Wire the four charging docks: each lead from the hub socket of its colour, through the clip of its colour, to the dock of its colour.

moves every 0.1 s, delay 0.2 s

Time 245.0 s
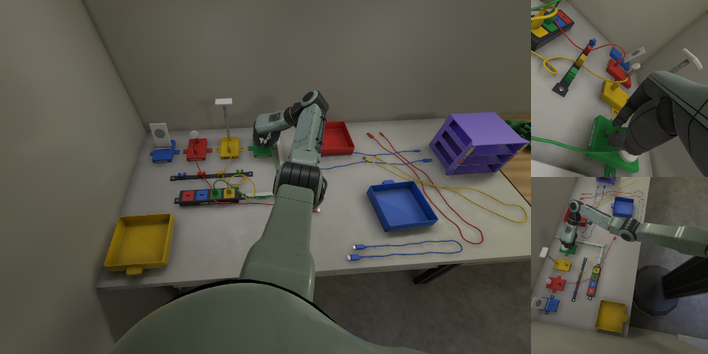C551 R498669425481597518403479509001t518540650i522568651m508552582r486550573e520613333 E483551

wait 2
R500499500
R501499500
R502499500
R502500500
R502500500
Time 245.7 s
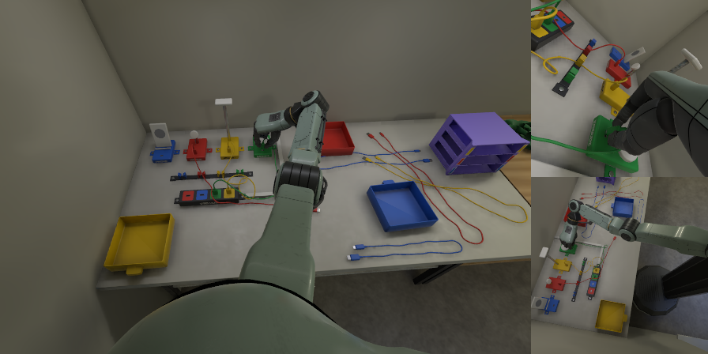C551 R498669425481597518403479509001t518540650i522568651m508552582r486550573e520613333 E483551

R502500500
R501501500i501492498m500501499r500500499
R500501500501500499500
R498501499501500497500
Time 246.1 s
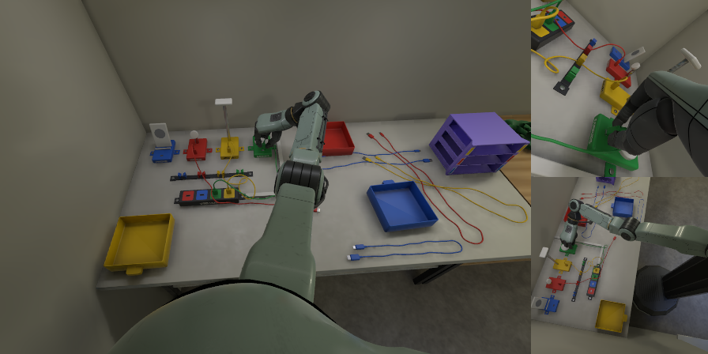C551 R499669425481597518403479509001t518540650i521568651m508552582r486550573e520613334 E483551

R497502498500500497500
R496502498500500497500
R497502498500500497500t502511497i502490497r500500499
R498502498500500497500t502512497i502489497m500500498r500501498
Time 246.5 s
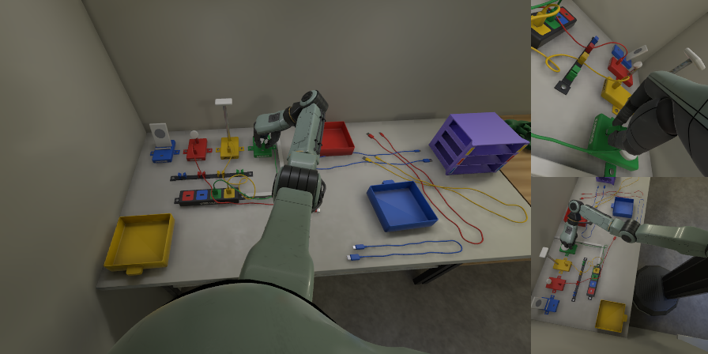C551 R498669424485597519402483509001t518540650i521569651m508553581r486550572e518616332 E483551

R499502499t502513497i502488496m500500497r500501497
Ri502486496m500500497
Rt503514496i502485495m500501497r500501498
Rt503515496i502485495
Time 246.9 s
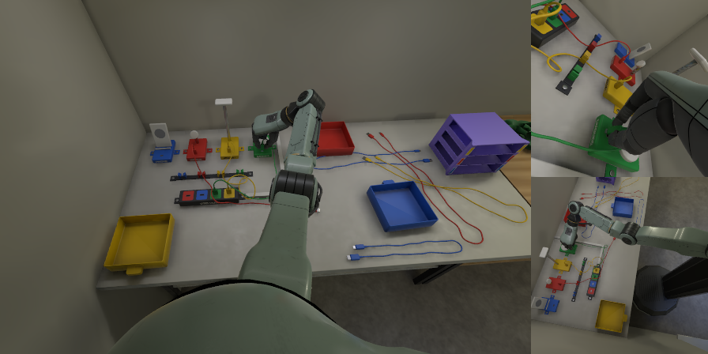C551 R498670424488597519401486509001t517541650i522568651m508553578r486551569e517618332 E483551

Rr500501499
Rr500500499
R500501500500500499500t503517495i503483495
R499500500501500498500i503482494
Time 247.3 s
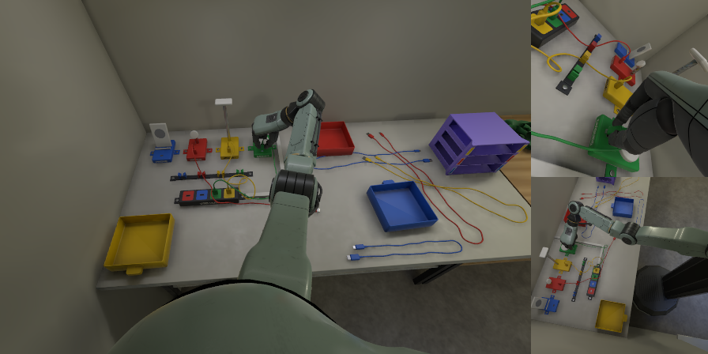C551 R498670424488597519401486509001t517541650i521568651m508554576r486552568e517618332 E483551

R497499499502500496500t503518495
R495497499504499493500
R494495499505499492500t503514496i502486496m500500499
R495495499505499493500t503511497i502490497
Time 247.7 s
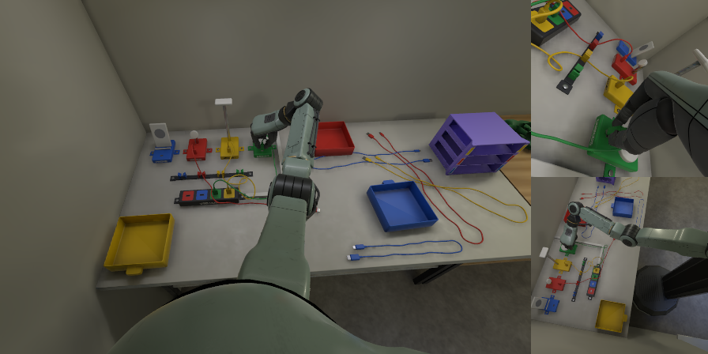C551 R497669424494597522401492508001t517541650i522567651m508554576r486552567e515622329 E483551

R498497499503499495500m500499501r500500501
R499499500501500497500i502489497m500499502r500499502
Rt502512497
hold
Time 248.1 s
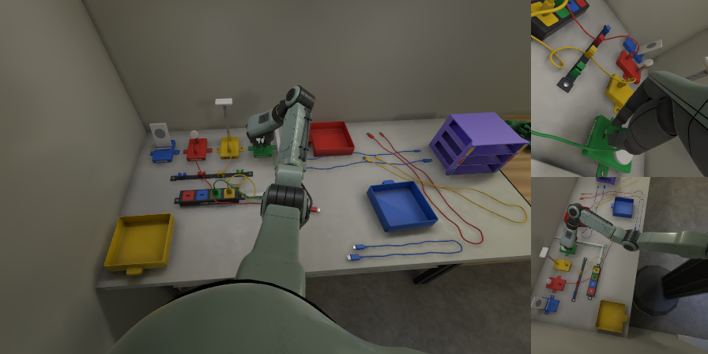C551 R496668424502596527400500507001t518541650i522568652m508553577r486551568e512626327 E483551

hold
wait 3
R501500499504500502500
R501500498507500503500
R502501496510501505500i501488496m500500501
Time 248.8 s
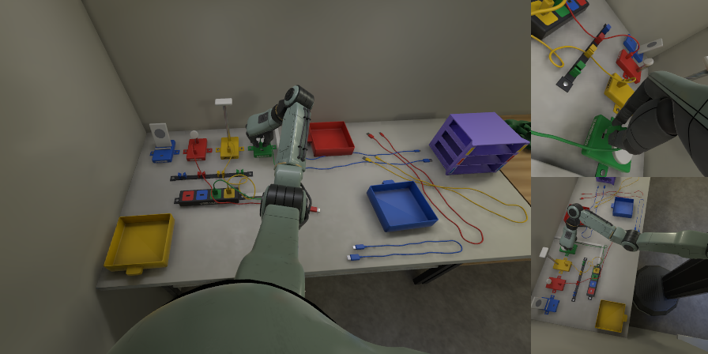C551 R496668424502596528400500507001t518541650i522569652m508553577r486551569e512627326 E483551

R503501496514502506500
R504502495515502507500
R504501496515501507500
R503501496515501507500t503514496i502487496m500500499
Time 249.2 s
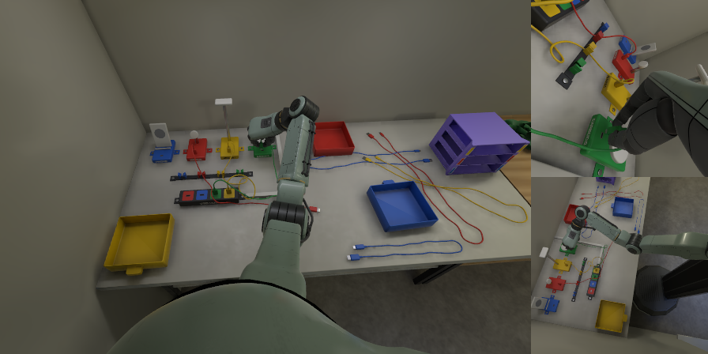C551 R497668423495589545401491508001t518541650i521568652m508553578r486551569e514638316 E483551

R503502496514502507500t503515496i503485496r500501499
R503503496512502506500t503513496i502487496m500501498
R502504498509501504500t502514496i502485495r500501498
R501505499505500502500t502511497i501488496r500500499
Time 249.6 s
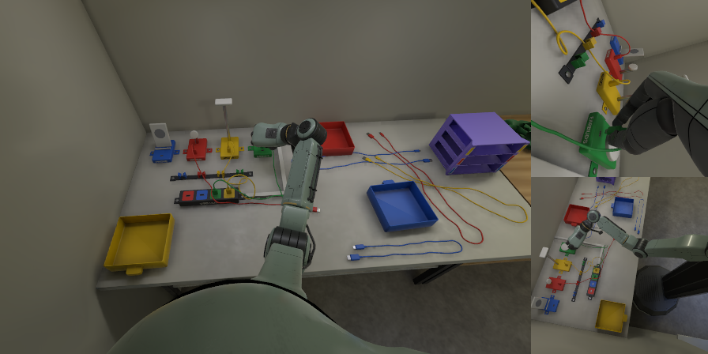C551 R498668422488577563403478507001t518541650i522569652m508553577r486551569e515647306 E483551

R500505500i502489497m500499501r500499501
R500503500
Rm500499502
R500501500
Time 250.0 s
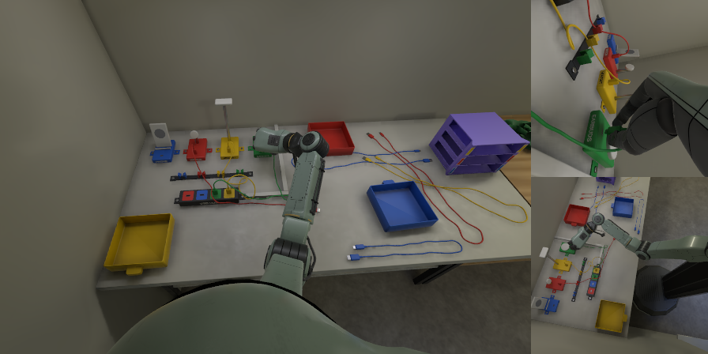C551 R498669422486572568403475506001t517541650i522569652m508554577r486551568e515649304 E483551

hold
hold
hold
hold
